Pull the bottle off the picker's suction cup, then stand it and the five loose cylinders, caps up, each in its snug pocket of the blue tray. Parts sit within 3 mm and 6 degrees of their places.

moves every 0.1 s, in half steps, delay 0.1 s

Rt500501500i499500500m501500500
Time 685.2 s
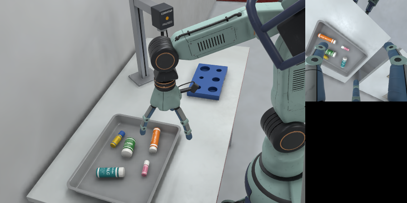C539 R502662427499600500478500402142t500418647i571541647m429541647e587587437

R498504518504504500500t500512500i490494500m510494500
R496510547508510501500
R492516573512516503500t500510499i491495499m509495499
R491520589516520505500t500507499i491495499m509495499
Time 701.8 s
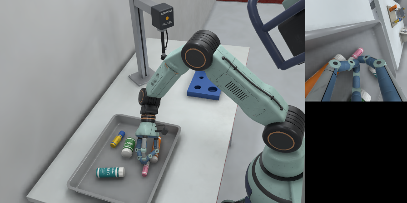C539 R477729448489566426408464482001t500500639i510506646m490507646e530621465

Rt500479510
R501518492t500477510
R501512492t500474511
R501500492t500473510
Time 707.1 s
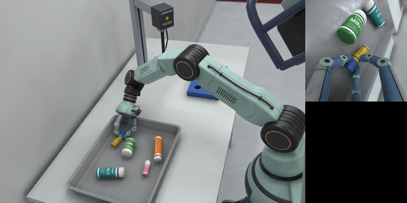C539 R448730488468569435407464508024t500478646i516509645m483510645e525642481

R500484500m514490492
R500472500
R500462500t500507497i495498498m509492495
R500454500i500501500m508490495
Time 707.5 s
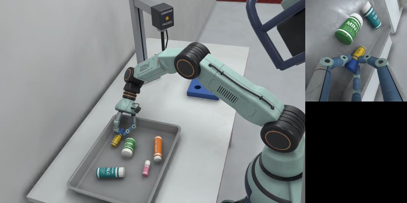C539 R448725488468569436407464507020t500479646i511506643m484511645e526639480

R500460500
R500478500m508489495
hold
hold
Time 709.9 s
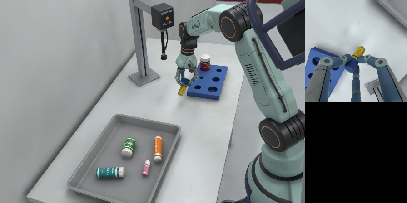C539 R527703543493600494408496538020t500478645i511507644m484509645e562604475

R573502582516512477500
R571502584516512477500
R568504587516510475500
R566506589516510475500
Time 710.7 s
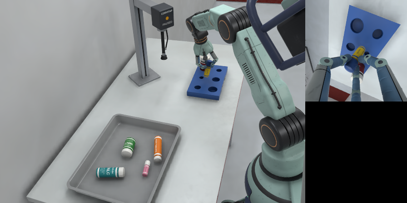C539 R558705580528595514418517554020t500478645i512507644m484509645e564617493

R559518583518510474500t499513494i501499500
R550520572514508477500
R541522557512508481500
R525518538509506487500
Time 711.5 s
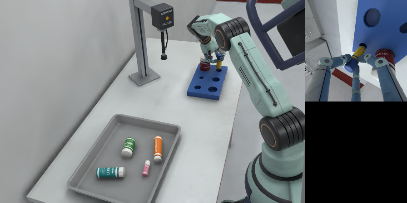C539 R571710598547586522426524563021t500478645i513507644m484509645e564630505

R500504500
R500510500498500498500
R500514500496500496500
R500514500
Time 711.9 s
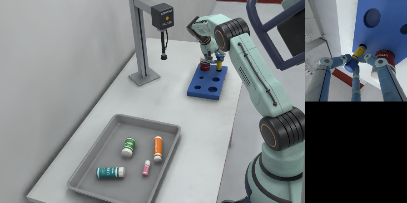C539 R571711598548585521426526563021t500478645i513507644m484509645e564631505

R500514500
R500514500t499513494i499501500
R500510500
hold
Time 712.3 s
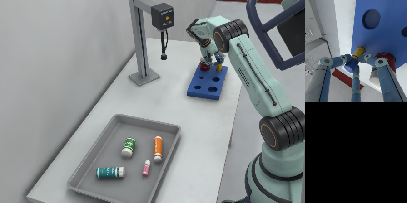C539 R571714598548585520427527563021t500478645i513507644m484509645e563633506

hold
hold
R500508500
R500516500
R500518500
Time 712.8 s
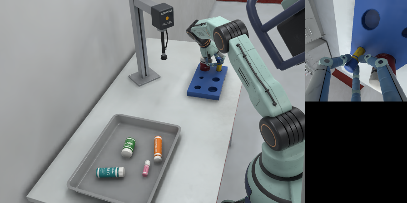C539 R571715598548585520427527563021t500478645i513507644m484509645e563633507

R500514500
R500510500
hold
Rt499513494i501500500m511485491
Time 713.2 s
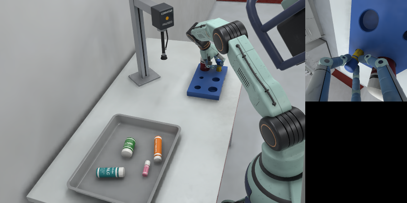C539 R571718598548585520427527563021t500478645i513507644m484509645e563634507

hold
Rt499510496m509489494
Rt500503499i499500500m503496498
Rt500499500i500501500m499500500
Rt500497500i502502500m497501500
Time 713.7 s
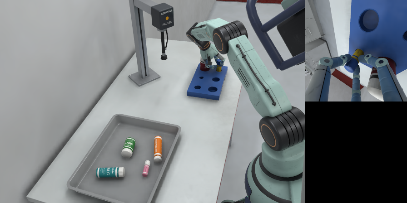C539 R571718598548585520427527563022t500478646i513507644m484510645e563634507

Rt500497500i503502500m497501500
hold
hold
Ri506503501m498501500
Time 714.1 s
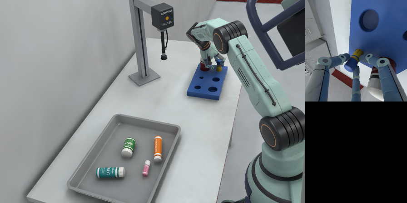C539 R571718598548585520427527563029t500474646i516509644m481512645e563634507

Ri506503502m497501501
Ri506503502m497501501
Rt500499501m498501501
hold
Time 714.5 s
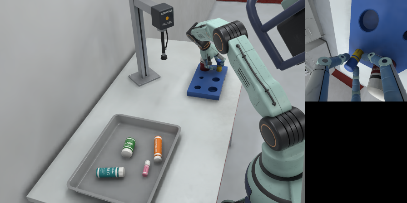C539 R571718598548585520427527563036t500473646i522513647m478513646e563634507

hold
R494470497m499501500
R485442491500498500500t500497500i503502500m497502500
R480442478498488496500
R481460461491478491500
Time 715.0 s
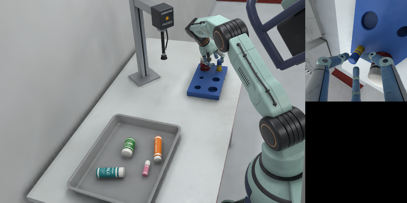C539 R569710596548585521426527561040t500471647i524514647m476514646e563631505

R478476450489470489500
R473486440489468489500
R468492434487468487500
R462496431487468487500
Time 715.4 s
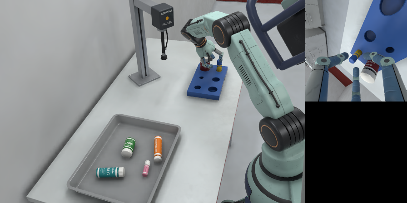C539 R563705583550582526416539538043t500470647i525515647m475515646e559619493

R458502425487468487500
R455504421487468487500
R451506416487468489500
R446508412487468489500
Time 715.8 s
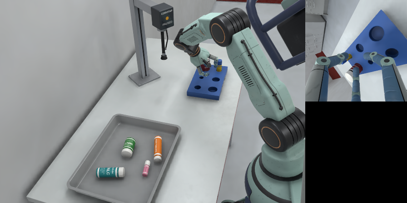C539 R553706566551580532414549512043t500470647i525515647m475515646e555611481

R444510410487468489500
R444510412487470489500
R440510411487470489500
R440510413489470489500
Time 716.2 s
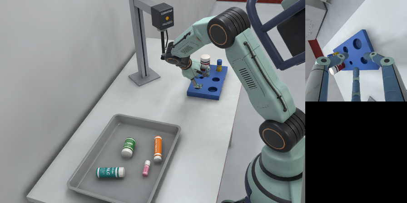C539 R541708546549579537419557487043t500470647i525515647m475515646e552607470

R438512413489470489500
R438510413489470491500
R437510415491470491500
R437510415491470491500
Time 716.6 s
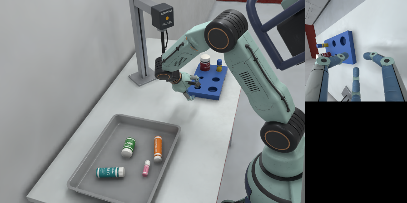C539 R529710530547578542428561468043t500470647i525515647m475515646e549605462

R436510413491468491500
R439510415491468491500
R438510413491466491500
R438510413491466491500
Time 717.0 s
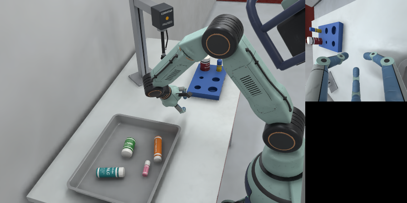C539 R515712511542577549443564448043t500470647i525515647m475515646e545605454

R443508417493466493500
R447508418491466493500
R451508422491466493500
R453508424491466493500
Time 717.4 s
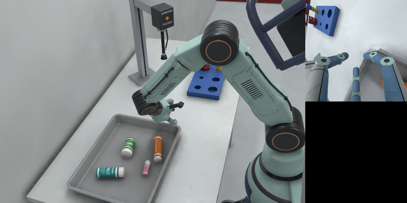C539 R502714493533577555463564432043t500470647i525515647m475515646e541605446

R458508425491464491500
R462508427491464491500
R468508434493466493500
R471508442493470493500
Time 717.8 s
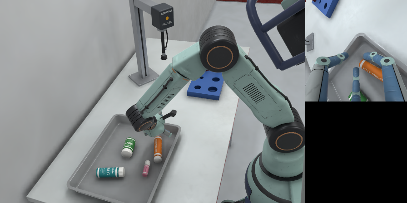C539 R493716477523578558487561422043t500470647i525515647m475515646e539606439

R478510454494474495500
R485510465494480497500
R492506481496490496500
hold
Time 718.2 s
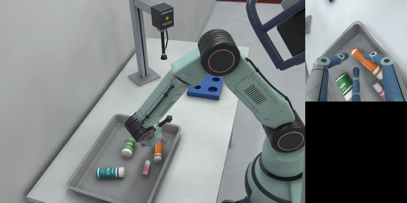C539 R489718467517580558504558419043t500470647i525515647m475515646e538607434

R498500502500500500500
R500500502
R500502500
R498516500
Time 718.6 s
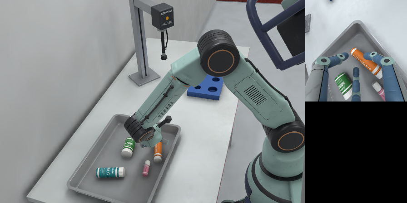C539 R488718468517580558504558419043t500470647i525515647m475515646e538607434

R498530502502500500500
R498536502
R500538502
R500528500
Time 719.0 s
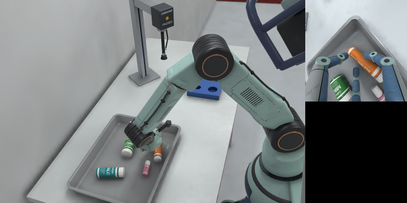C539 R488724468517579559504559419043t500470647i525515647m475515646e535610434

R500516500
R498508500
R496508500t500504500i497498500m503498500
R494510501t500506498i494496498m506497498
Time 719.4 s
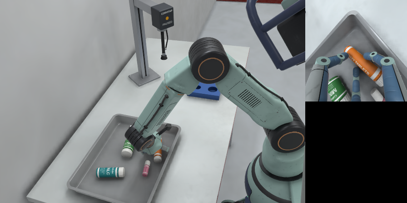C539 R488728468517579559504559419043t500470647i525515647m475515646e532612434

R494510501t500512496i485492494m514492495
Rt500517493i478488489m521488490
Rt500511496i484492493m516492493
R500502500t500507498i487495495m513495495
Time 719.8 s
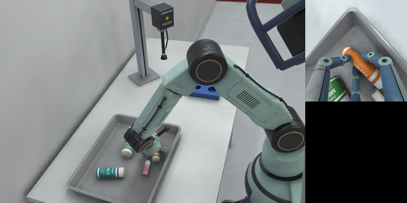C539 R487729468517579559504559420025t500481644i520507644m480508644e531613434

Rt500502499i489500496m511499496
Rt500497501i494503499m505502499
Ri495504499m505503499
Rt500497502i494504499
hold
Rt500500501i492503498m507502498
Rt500502499i491502498m508501498
R500498500t500503499i490502498m509501498
R500490500t500503498i489501497m510500497
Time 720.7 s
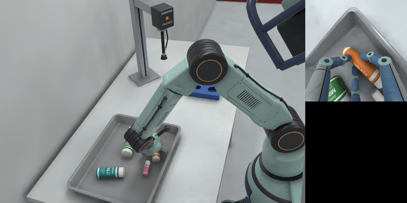C539 R487729468517579559504559420028t500478645i521508645m480508644e531613434

R500478500t500504498i490497496m509497496
R500466500t500504498i489495495m511495495
R500456500i488495495m512495495
R500454500t500503499i487496495m513496495
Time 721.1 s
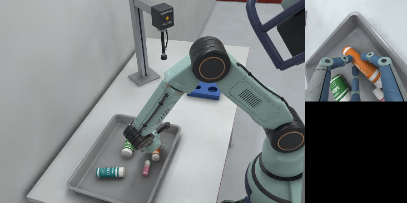C539 R487725468517579559504559419025t500483643i520508645m480509645e533611434

R500468500t500503499i486496494m514496494
Ri485496493m515496493
Rt500503499i484495493m516495493
Rt500503499i483495492m517495492
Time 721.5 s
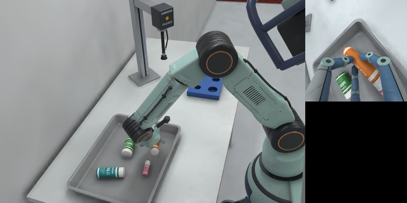C539 R487718468516579559504559419022t500485642i519507644m480508645e537608434

R500498504t500504498i482495491m518494491
R506484520492506503500i481495491m519494490
R511472537484514505500t500504498i481495490m520494490
R519466555477520508500i480495490
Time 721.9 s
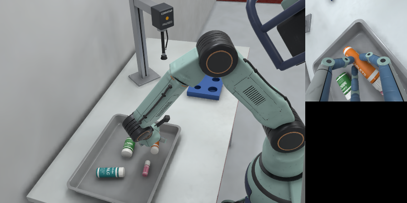C539 R487717470517580557502557418020t500487641i519506644m480507644e538607435

R523464564473522508500t500503499m521494490
R528468568473522510500
R532472570473522512500t500502499i480496490
R536476575473522512500m521495489
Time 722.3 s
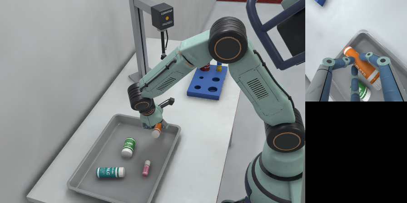C539 R492710482519591538486541410020t500487641i519506644m480507645e547601443

R541478579473522512500
R543482583473520514500
R547486586475520514500i479497490m522495489
R554488590475522514500
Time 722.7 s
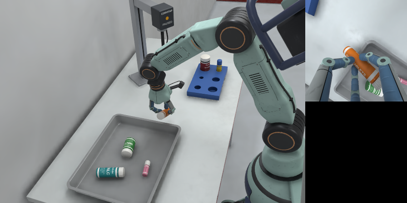C539 R502705501512598512466516407020t500487641i519506644m480507644e556598453

R554492588475522516500m522496489
R553496584475522518500
R551498582475522518500
R549500578477520518500
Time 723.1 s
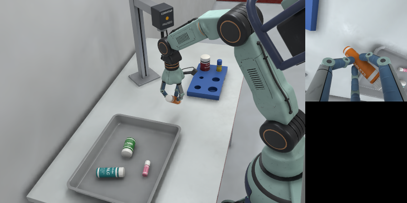C539 R512704517502600494452496413020t500488641i519506644m480507645e558600462

R547502576477520518500t500501500i478498490
R544504571478520520500m523496489
R542508569478520520500i478498489
R542508567478522522500
